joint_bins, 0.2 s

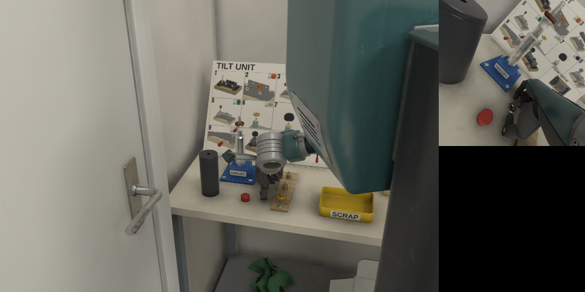R joints 45 12 -85 67 6 -64 91, 574 28 -4, 6 -1 -100, 97 -22 6, 21, tips 16 22 105, 17 72 107, 6 44 74, -10 40 66, -21 39 59. Torso joints 842. Base. Camera -420 279 666, 88 -12 -46, -16 -99 -4

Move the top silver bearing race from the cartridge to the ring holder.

128 128 128 130 128 127 127 58 128 128 128 128 128 128 128 128 128 128 128 128 128 128 128 128 128 128 128
